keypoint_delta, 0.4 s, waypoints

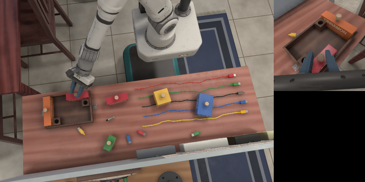R -287 1005 241, -40 69 -61, -83 1 56, 28. Camera 1099, 0 97 24, 100 0 0

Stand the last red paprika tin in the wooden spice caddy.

R533467512554499485512498480
